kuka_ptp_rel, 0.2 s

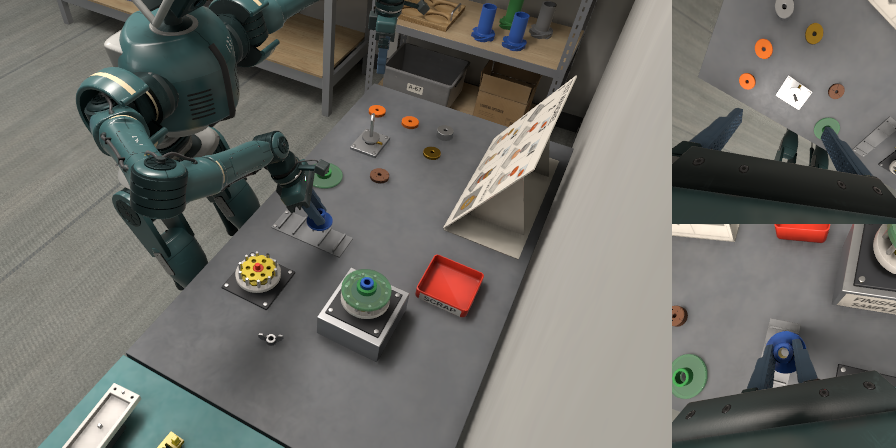R joints 105 34 -115 126 -120 60 -101, 428 -62 954, 46 21 -87, 41 -91 0, 25. L joints 106 78 -80 112 -77 112 -124, 362 383 1110, 0 0 -100, 34 -94 0, 110. Torso joints 400. Base. Camera 853 -847 1862, -30 62 -72, 88 47 4

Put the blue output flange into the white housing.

R: PTP_REL {A1 3.33, A2 9.59, A3 -3.37, A4 5.93, A5 0.57, A6 -2.68, A7 -6.36}
R: GRIP(0.0)
L: PTP_REL {A1 -0.05, A2 0.04, A3 -0.03, A4 0.00, A5 -0.04, A6 -0.06, A7 -0.05}
